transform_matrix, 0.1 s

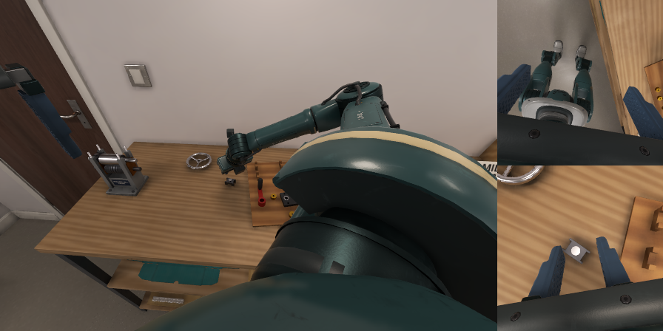R 443 -465 86, 45 -29 -85, -42 -90 9, 38. L 351 -32 445, 0 0 -100, 0 -100 0, 110. Base. Head -54 41. Camera 78 -68 572, 44 -61 -66, -81 -58 0
right matrix: 0.790 -0.421 0.446 0.443 -0.317 -0.903 -0.292 -0.465 0.525 0.089 -0.846 0.086; gripper: 0.038
left matrix: 1.000 0.000 0.000 0.351 0.000 -1.000 -0.001 -0.032 0.000 0.001 -1.000 0.445; gripper: 0.110
base: 0.000 0.000 0.000
head: -0.947 0.722

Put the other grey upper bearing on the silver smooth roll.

right matrix: 0.856 -0.119 0.503 0.439 -0.080 -0.992 -0.099 -0.466 0.510 0.045 -0.859 0.078
left matrix: 1.000 0.001 0.000 0.351 0.001 -1.000 -0.001 -0.032 0.000 0.001 -1.000 0.444
